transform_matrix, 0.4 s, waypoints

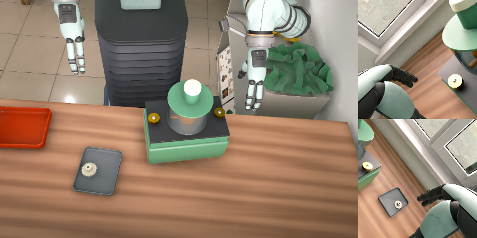R 426 -157 252, 0 2 -100, 100 0 0, 81, tips 13 -10 103, 18 89 104, 3 89 105. L 510 229 190, 0 -2 -100, -100 -1 0, 81, tips 13 10 103, 18 -89 104, 3 -89 105. Base. Camera 957 -42 791, -53 13 -84, 12 99 8
right matrix: -0.001 1.000 -0.002 0.426 1.000 0.001 0.017 -0.157 0.017 -0.002 -1.000 0.252; gripper: 0.081; thumb: 0.013 -0.010 0.103; index: 0.018 0.089 0.104; middle: 0.003 0.089 0.105
left matrix: 0.007 -1.000 0.000 0.510 -1.000 -0.007 -0.022 0.229 0.022 0.000 -1.000 0.190; gripper: 0.081; thumb: 0.013 0.010 0.103; index: 0.018 -0.089 0.104; middle: 0.003 -0.089 0.105
base: 0.000 0.000 0.000

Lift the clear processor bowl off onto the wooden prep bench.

right matrix: -0.016 1.000 -0.006 0.471 0.978 0.017 0.209 -0.094 0.209 -0.002 -0.978 0.236; gripper: 0.063; thumb: 0.013 0.002 0.106; index: 0.018 0.079 0.106; middle: 0.003 0.081 0.105
left matrix: 0.079 -0.996 0.027 0.518 -0.962 -0.083 -0.259 0.198 0.260 -0.006 -0.966 0.200; gripper: 0.063; thumb: 0.013 -0.002 0.106; index: 0.018 -0.079 0.106; middle: 0.003 -0.081 0.105
